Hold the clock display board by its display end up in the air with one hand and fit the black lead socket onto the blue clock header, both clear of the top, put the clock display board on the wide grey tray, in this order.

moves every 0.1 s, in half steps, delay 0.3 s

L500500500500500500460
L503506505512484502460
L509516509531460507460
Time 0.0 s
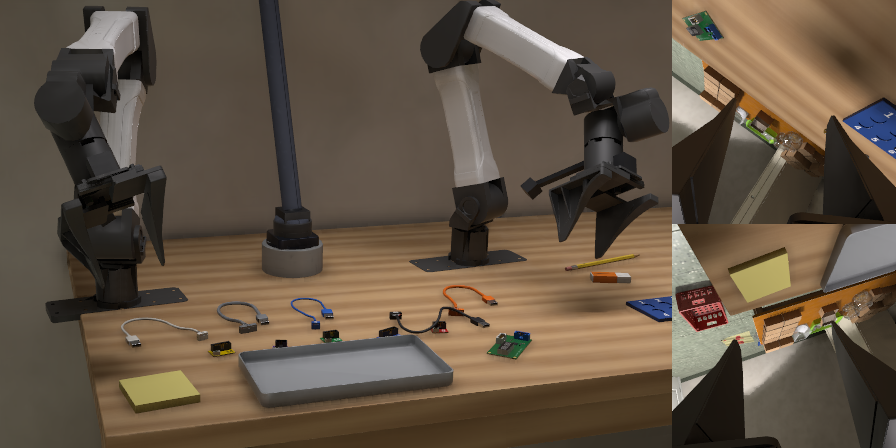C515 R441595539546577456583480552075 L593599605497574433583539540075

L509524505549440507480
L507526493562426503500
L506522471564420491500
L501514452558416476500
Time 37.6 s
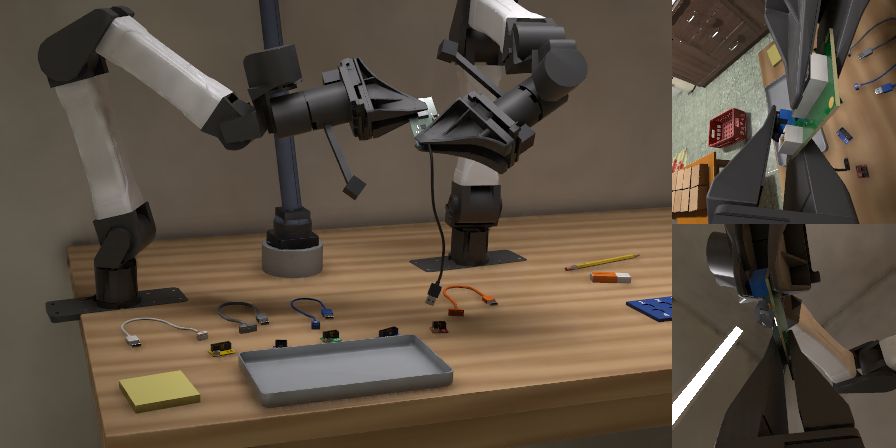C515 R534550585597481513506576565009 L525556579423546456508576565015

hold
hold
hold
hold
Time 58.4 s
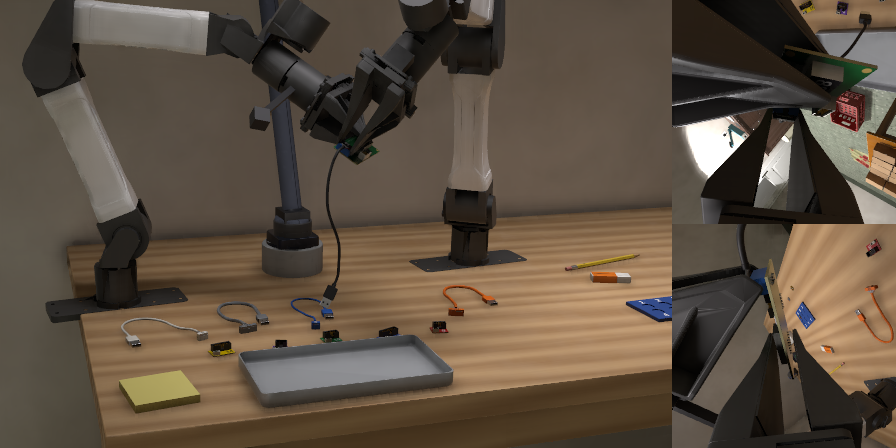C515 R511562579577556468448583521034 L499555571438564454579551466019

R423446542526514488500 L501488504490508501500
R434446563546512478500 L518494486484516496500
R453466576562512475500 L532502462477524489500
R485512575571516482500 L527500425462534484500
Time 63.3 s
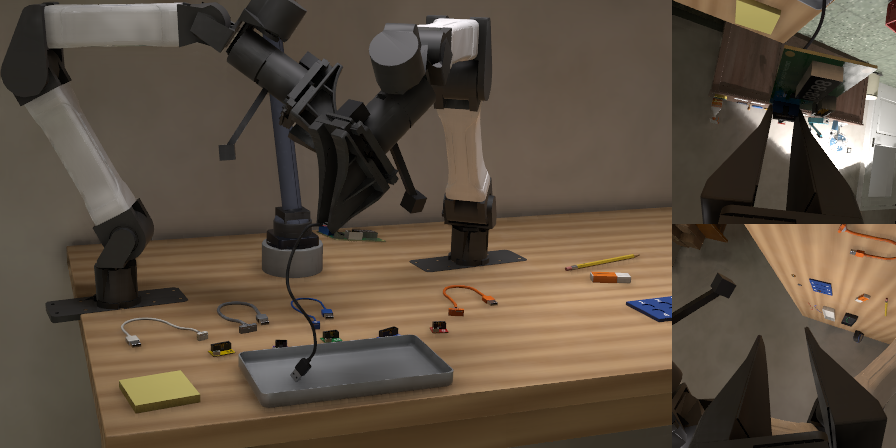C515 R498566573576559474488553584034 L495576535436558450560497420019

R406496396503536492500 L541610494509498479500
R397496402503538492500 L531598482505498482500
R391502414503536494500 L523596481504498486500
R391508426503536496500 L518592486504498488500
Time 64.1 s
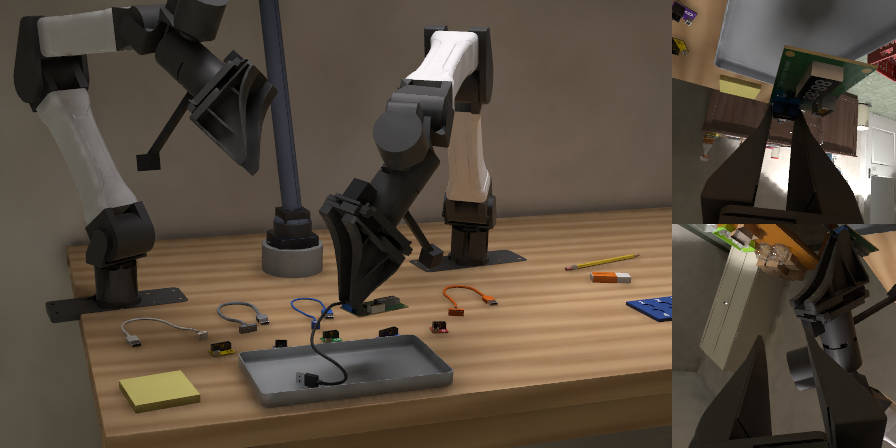C515 R471563541562553442530552580034 L502599537444570455560496420019

R476512497 L513542496
R490514503504500503500
R495514505
hold
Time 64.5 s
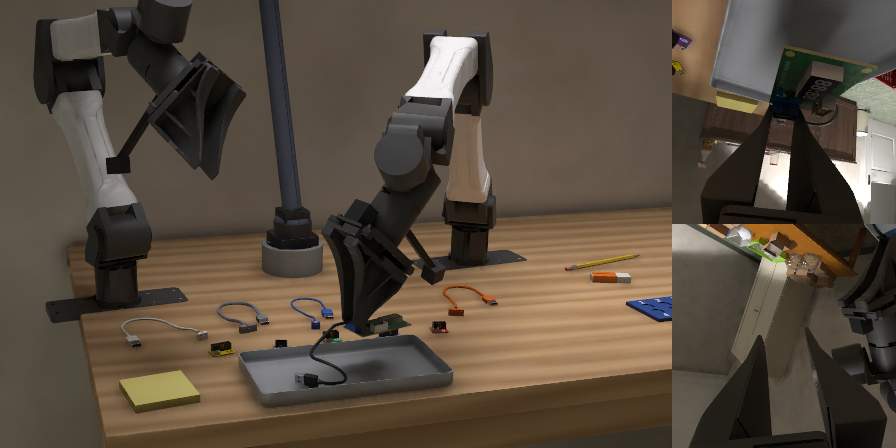C515 R462563536557552436539552576034 L503604537445571456560496420019

hold
hold
hold
L508526497503498496500
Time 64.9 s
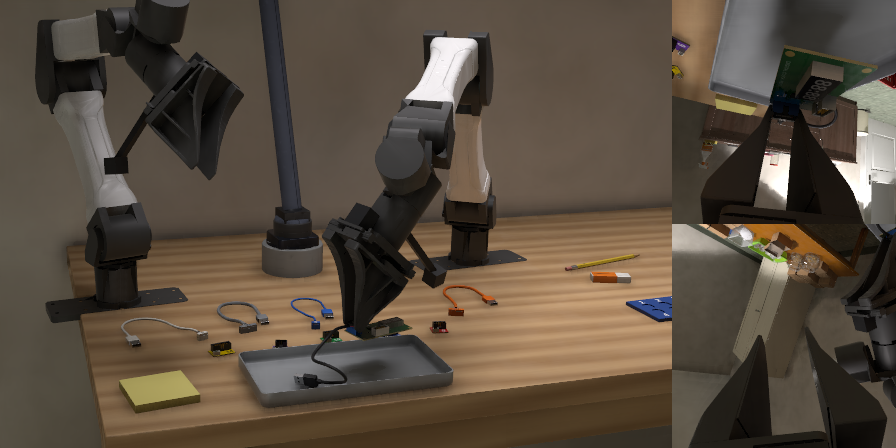C515 R462563536557552436539552576034 L503605537445570455560496420019

hold
hold
hold
hold
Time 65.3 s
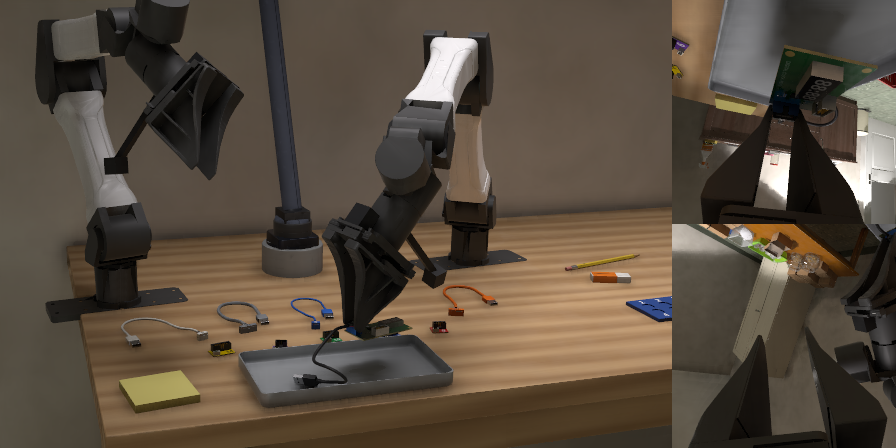C515 R462563536557552436539552576034 L503605537445570455560496420019

hold
hold
hold
hold
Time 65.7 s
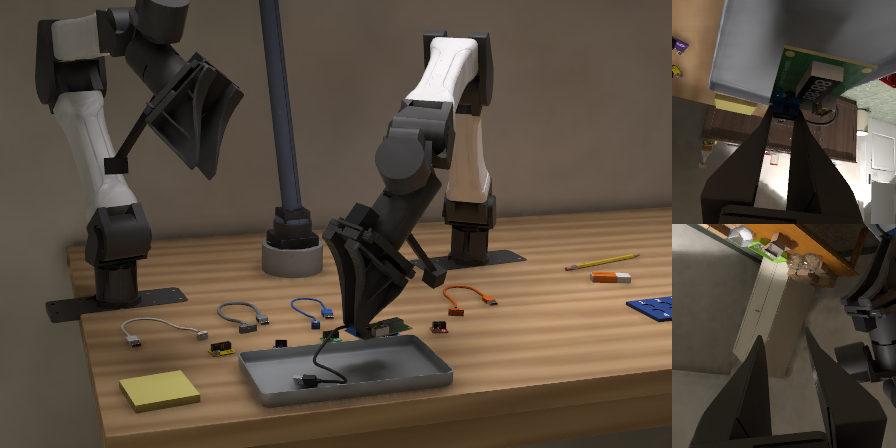C515 R462563536557552436539552576034 L503605537445570455560496420019

hold
hold
hold
hold
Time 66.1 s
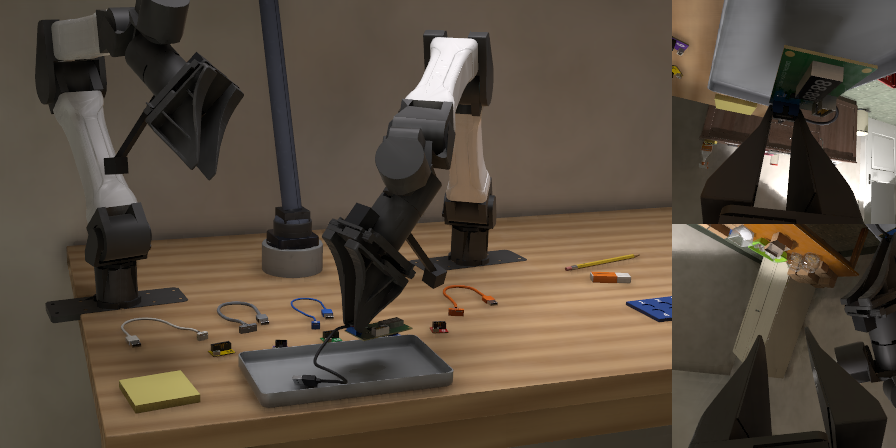C515 R462563536557552436539552576034 L503605537445570455560496420019

hold
hold
hold
hold
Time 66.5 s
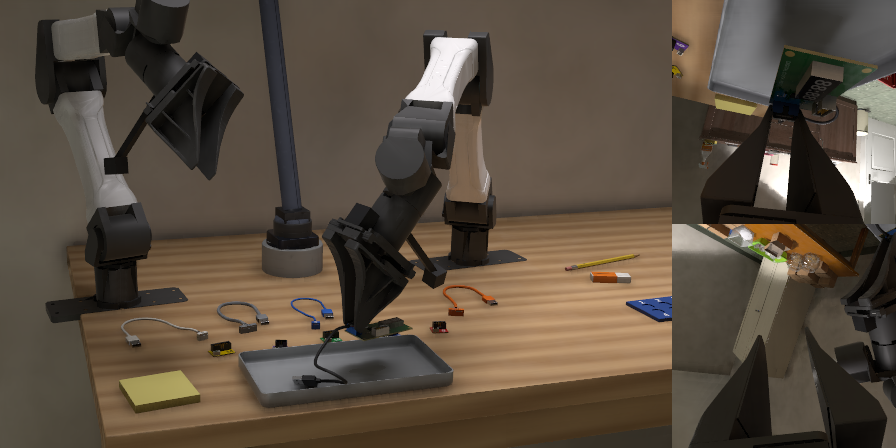C515 R462563536557552436539552576034 L503605537445570455560496420019

hold
hold
hold
hold
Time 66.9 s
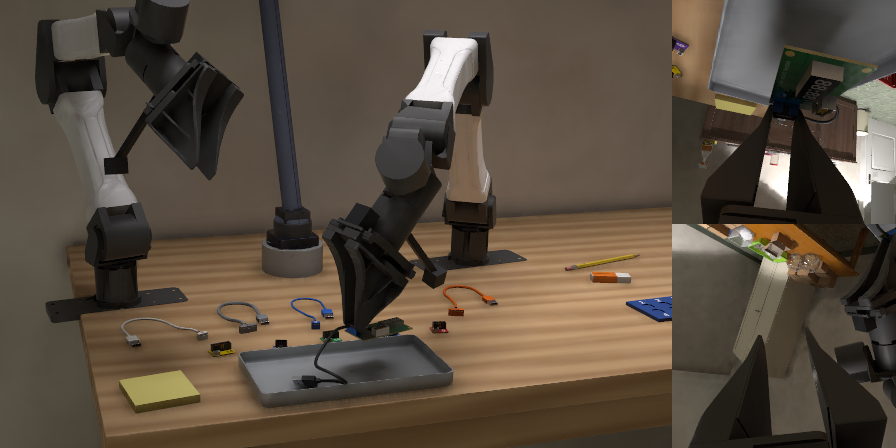C515 R462563536557552436539552576034 L503605537445570455560496420019

hold
hold
L507536493500498498500
L506546487498500498500
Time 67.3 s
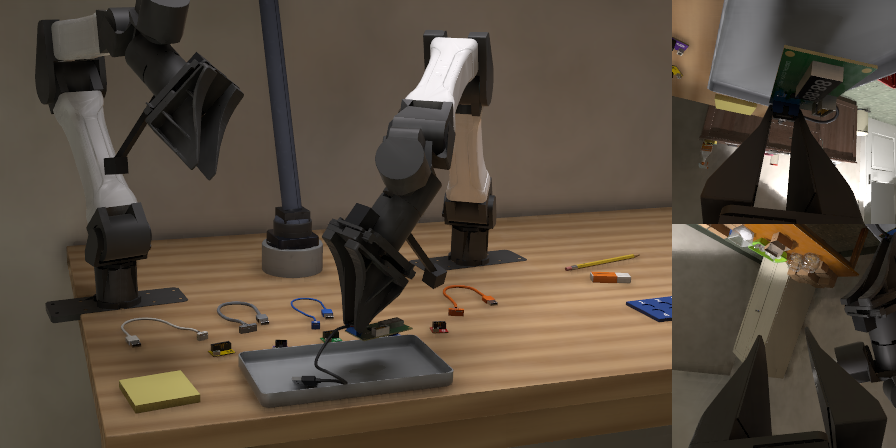C515 R462563536557552436539552576034 L503605537445570455560496420019

L501560490500502500500
L499568494502504502500
L501570494
L501564494504502503500
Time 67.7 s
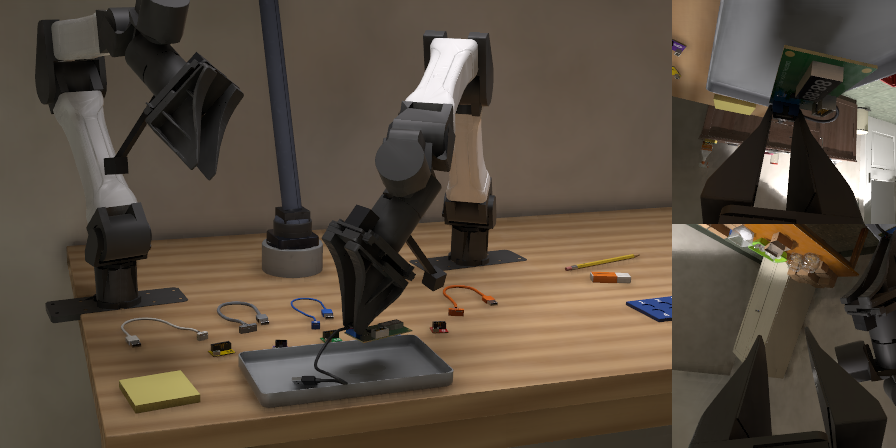C515 R462563536557552436539552576034 L503606536445570454560495420019

L501552492
L501544494502502502500
L502540498
L504538503
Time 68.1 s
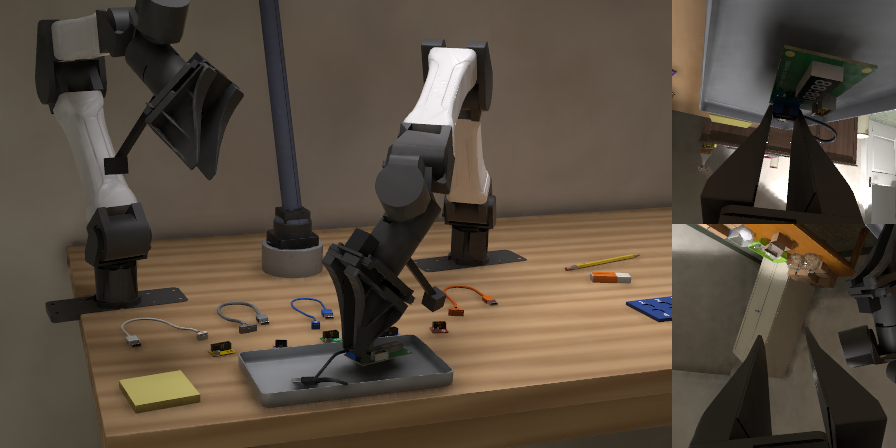C515 R462563536557552436539552576034 L503614535444570456560496420019

L503538505504502501500
L503538505
hold
hold
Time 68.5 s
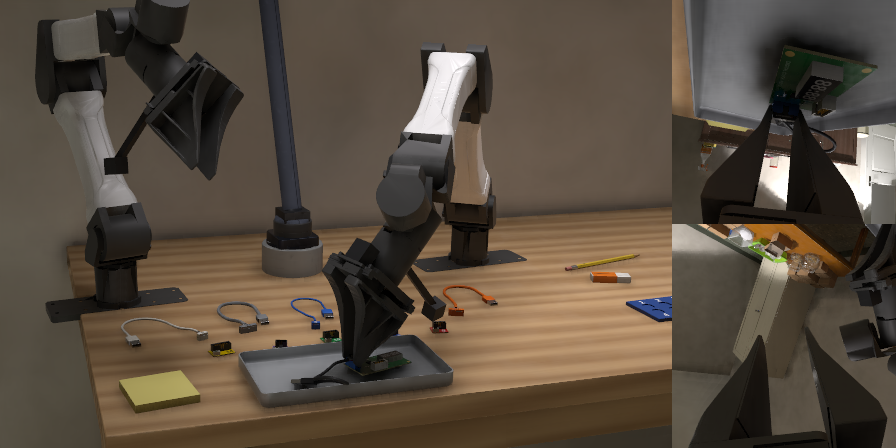C515 R462563536557552436539552576034 L503616535444570455560496420019

hold
L503526505
hold
hold
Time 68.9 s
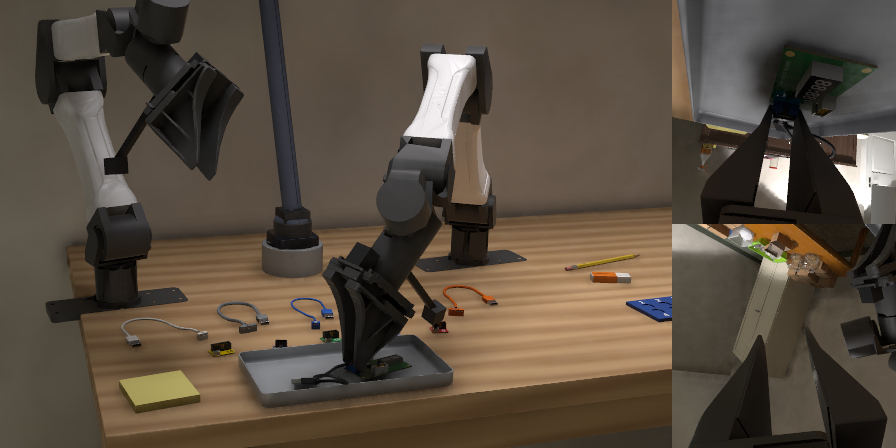C515 R462563536557552436539552576034 L503617535444570455560497420019

L505528509506504499513
L506522511508504501500
L508484515506504501500
L512442518504504501500
L517410525
L523378525502504500500
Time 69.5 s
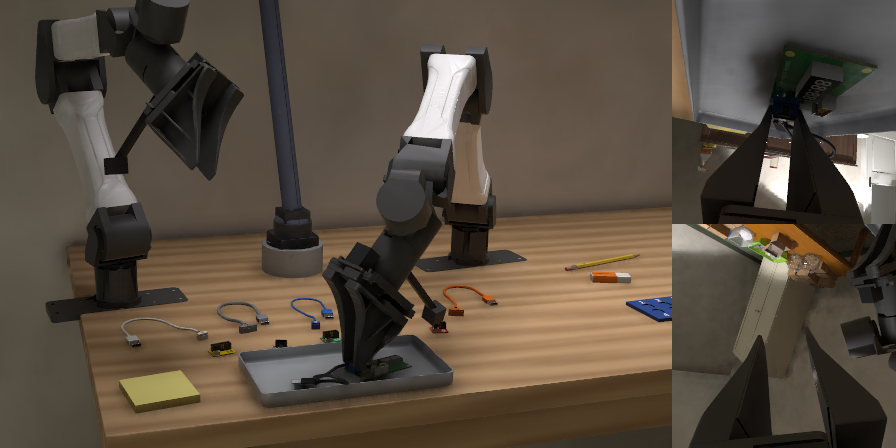C515 R462563536557552436539552576034 L503616535443569456559497419019

L527346520
L532332517
L535340521493502503500
L534358529495502503500
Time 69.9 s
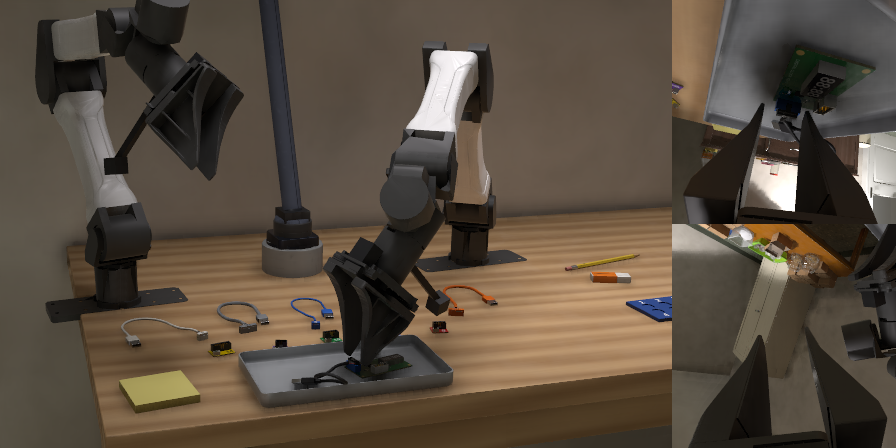C515 R462563536557552436539552576034 L505611538444572459559500419032

L531382535498502502500
L525402534498502502500
L520420527
L515436522496502501500
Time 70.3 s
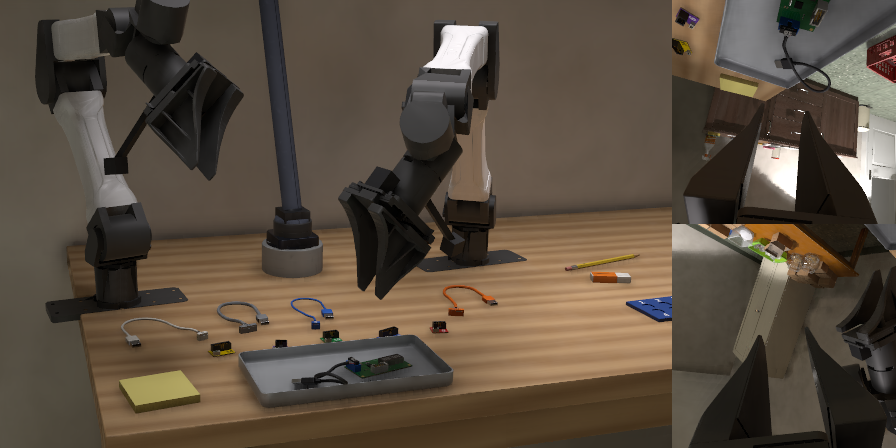C515 R462563536557552436539552576034 L509589539443569455559496420032

hold
hold
hold
hold
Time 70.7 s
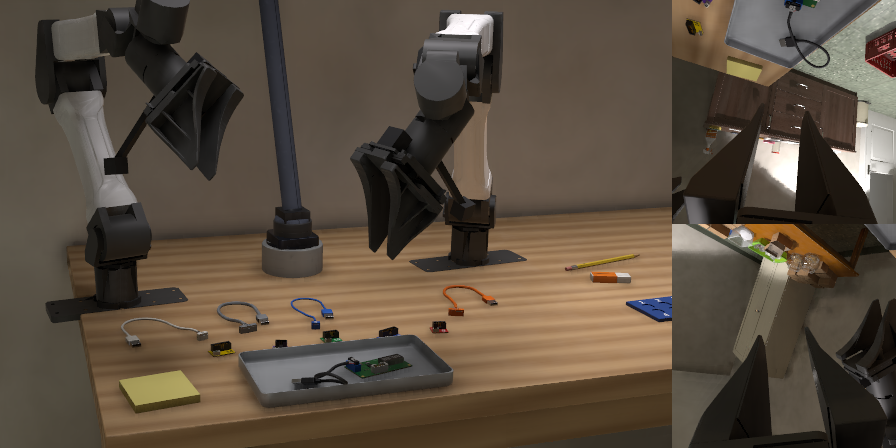C515 R462563536557552436539552576034 L512580541443569455559496420032

hold
hold
hold
hold
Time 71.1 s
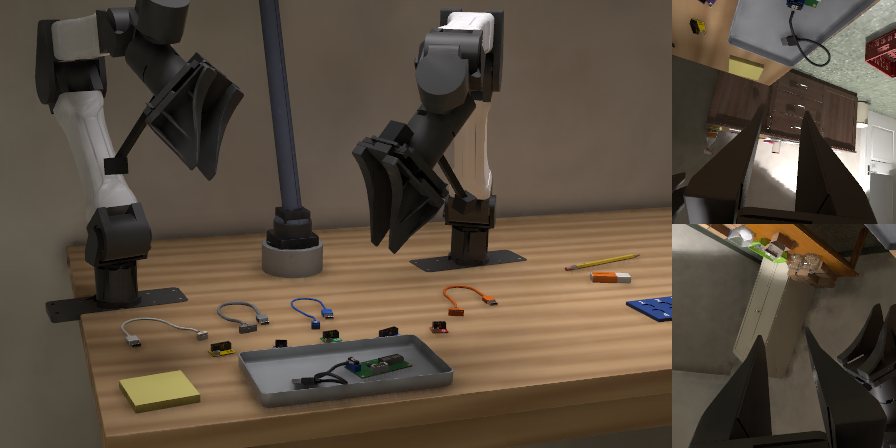C515 R462563536557552436539552576034 L512580542443569455559496420032

hold
hold
hold
hold
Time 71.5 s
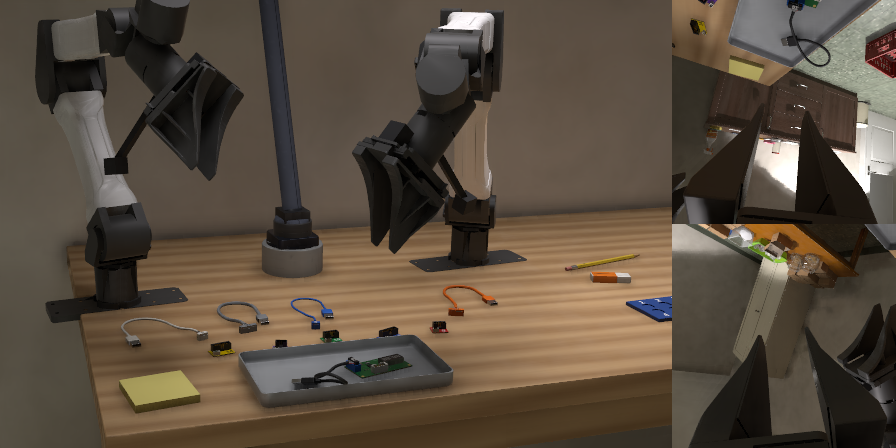C515 R462563536557552436539552576034 L512580542444569455559496420032

hold
hold
hold
hold
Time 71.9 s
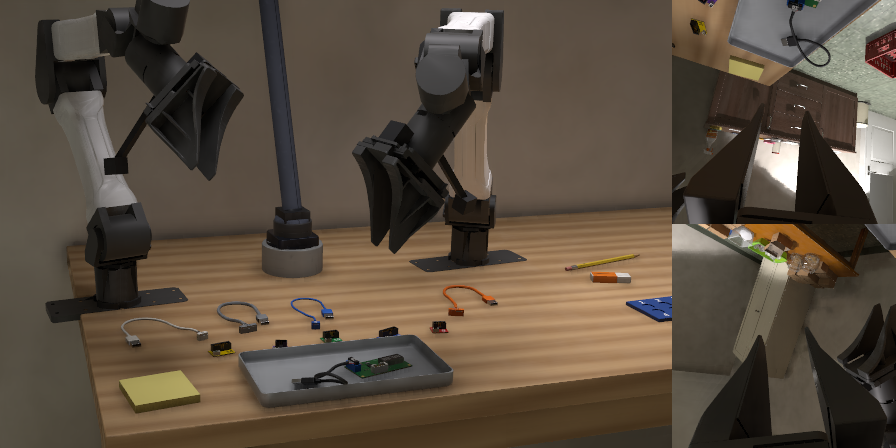C515 R462563536557552436539552576034 L512580542444569455559496420032

done
